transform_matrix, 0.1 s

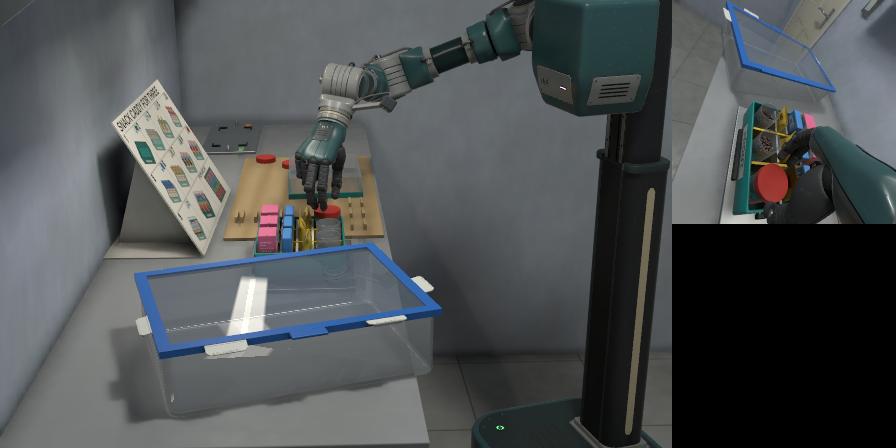R 583 48 114, 1 -1 -100, 66 75 0, 52, tips 15 13 124, 24 80 125, 6 80 125, -10 40 66, -21 39 59. Base. Camera 1013 1654 644, -25 -91 -33, -96 27 -2
matrix: -0.749 0.663 0.006 0.583 0.662 0.749 -0.007 0.048 -0.009 -0.001 -1.000 0.114; gripper: 0.052; thumb: 0.015 0.013 0.124; index: 0.024 0.080 0.125; middle: 0.006 0.080 0.125; ring: -0.010 0.040 0.066; little: -0.021 0.039 0.059
base: 0.000 0.000 0.000

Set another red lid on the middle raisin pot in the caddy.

matrix: -0.749 0.662 0.006 0.584 0.662 0.749 -0.007 0.048 -0.009 -0.001 -1.000 0.120; gripper: 0.058; thumb: 0.015 0.008 0.124; index: 0.024 0.085 0.125; middle: 0.006 0.086 0.125; ring: -0.010 0.039 0.066
